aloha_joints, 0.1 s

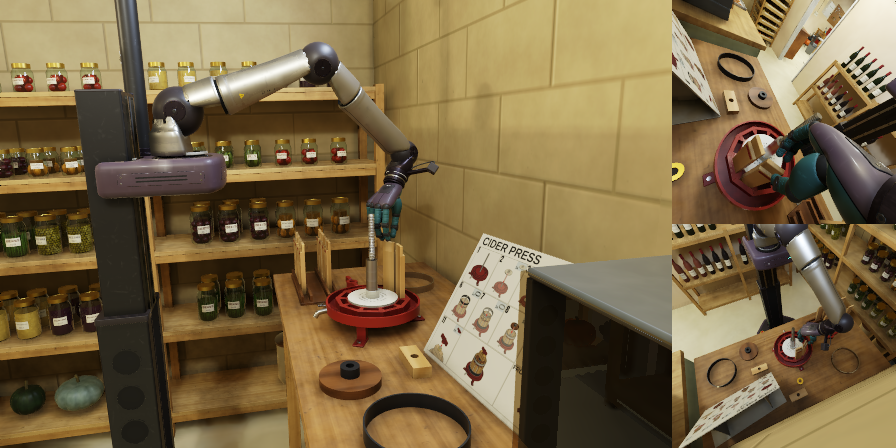R joints 3 73 20 62 141 -85 -15, 570 -16 228, 0 -3 -100, -75 -66 2, 24, tips 15 27 124, 24 66 125, 7 66 126, -10 41 66, -22 39 60. Torso joints 963. Base. Camera 199 -1204 515, 19 96 -20, 98 -20 -3
[0.048, 1.267, 0.345, 1.084, 2.458, -1.486, -0.258, 0.25, 0.015, 0.027, 0.124, 0.024, 0.066, 0.125, 0.007, 0.066, 0.126, -0.010, 0.041, 0.066, -0.022, 0.039, 0.060, 0.963, 0.000, 0.000, 0.000]

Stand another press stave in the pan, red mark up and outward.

[0.019, 1.168, 0.361, 1.227, 2.384, -1.439, -0.316, 0.25, 0.015, 0.026, 0.125, 0.023, 0.066, 0.126, 0.007, 0.067, 0.126, -0.010, 0.041, 0.065, -0.021, 0.039, 0.059, 0.963, 0.000, 0.000, 0.000]
